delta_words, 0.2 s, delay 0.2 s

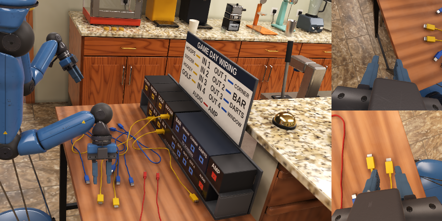R -110 783 994, 12 91 -40, -98 4 -22, 34. L -346 741 1733, 59 81 -8, -10 -2 -99, 34. Base. Camera 1662, 6 44 89, 99 -14 0

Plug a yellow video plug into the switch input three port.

R left 1 down 21 near 5 tipaway 1 cw 2 tipleft 1 L right 0 B500500500
